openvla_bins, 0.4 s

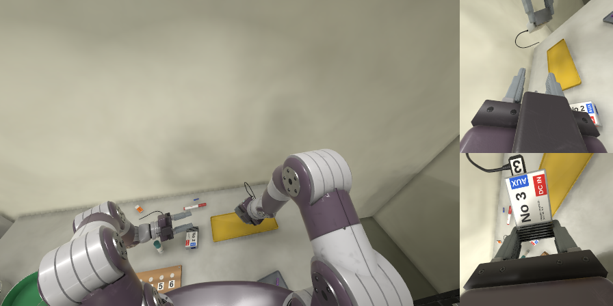R 58 266 727, -29 44 85, 66 73 -16, 60. L -179 294 738, 90 -12 42, 10 99 8, 43. Base. Camera 916, 0 -76 -65

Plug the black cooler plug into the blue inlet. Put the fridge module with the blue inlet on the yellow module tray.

114 148 180 98 206 116 134 122 129 127 128 128 128 115 128 128 128
